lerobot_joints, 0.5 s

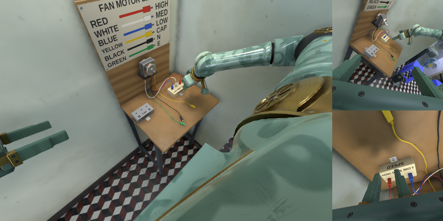R joints 28 88 -43 112 69 -58 64, 454 -498 78, 42 -15 -90, 19 98 -7, 29. L joints 41 29 -22 125 -120 86 -26, 445 42 285, 13 -91 -38, -88 -28 38, 110. Torso joints 254. Base. Camera 155 -51 557, 43 -42 -80, -69 -72 0
{"right_j1.pos": 27.9, "right_j2.pos": 88.4, "right_j3.pos": -43.1, "right_j4.pos": 111.8, "right_j5.pos": 69.4, "right_j6.pos": -57.7, "right_j7.pos": 63.7, "right_grip.pos": 26, "left_j1.pos": 41.4, "left_j2.pos": 29.3, "left_j3.pos": -22.3, "left_j4.pos": 124.7, "left_j5.pos": -120.2, "left_j6.pos": 85.7, "left_j7.pos": -25.7, "left_grip.pos": 100, "t1.pos": 254.0, "forward.pos": 0.0, "left.pos": 0.0, "turn_left.pos": 0.0}

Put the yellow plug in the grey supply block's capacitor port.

{"right_j1.pos": 36.3, "right_j2.pos": 81.4, "right_j3.pos": -40.1, "right_j4.pos": 107.4, "right_j5.pos": 98.2, "right_j6.pos": -91.9, "right_j7.pos": 56.1, "right_grip.pos": 26, "left_j1.pos": 41.4, "left_j2.pos": 29.3, "left_j3.pos": -22.3, "left_j4.pos": 124.7, "left_j5.pos": -120.1, "left_j6.pos": 85.7, "left_j7.pos": -25.7, "left_grip.pos": 100, "t1.pos": 253.9, "forward.pos": 0.0, "left.pos": 0.1, "turn_left.pos": 0.0}
